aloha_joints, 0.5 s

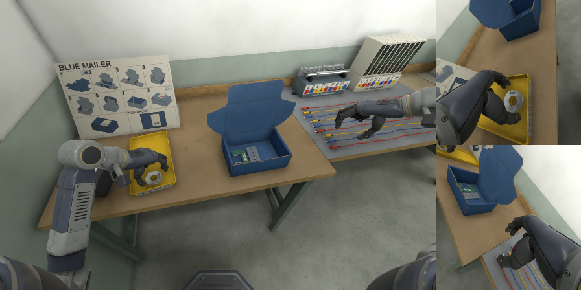R joints 63 72 -46 59 89 -93 -58, 537 -436 1003, 9 10 -99, 68 72 14, 57, tips 15 11 124, 24 83 125, 7 83 125, -10 40 66, -22 39 60. L joints 62 30 -53 111 50 -94 -28, 439 219 886, 0 0 -100, -75 66 0, 69, tips 15 -5 124, 24 -89 126, 7 -89 125, -10 -41 66, -21 -39 59. Torso joints 546. Base. Head 0 48. Camera 112 -1 1405, 67 0 -75, 0 -100 0
[1.074, 0.526, -0.924, 1.943, 0.879, -1.648, -0.488, 0.72, 0.015, -0.005, 0.124, 0.024, -0.089, 0.126, 0.007, -0.089, 0.125, -0.010, -0.041, 0.066, -0.021, -0.039, 0.059, 1.103, 1.251, -0.796, 1.034, 1.555, -1.617, -1.007, 0.59, 0.015, 0.011, 0.124, 0.024, 0.083, 0.125, 0.007, 0.083, 0.125, -0.010, 0.040, 0.066, -0.022, 0.039, 0.060, 0.546, 0.000, 0.000, 0.000, -0.001, 0.839]

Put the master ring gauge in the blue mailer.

[1.094, 0.482, -0.943, 1.929, 0.848, -1.624, -0.530, 0.66, 0.015, -0.010, 0.124, 0.024, -0.086, 0.126, 0.007, -0.085, 0.125, -0.010, -0.041, 0.065, -0.021, -0.039, 0.059, 1.103, 1.251, -0.796, 1.034, 1.555, -1.617, -1.007, 0.59, 0.015, 0.010, 0.124, 0.024, 0.083, 0.125, 0.007, 0.083, 0.125, -0.010, 0.040, 0.066, -0.021, 0.039, 0.060, 0.546, 0.000, 0.000, 0.000, -0.001, 0.836]
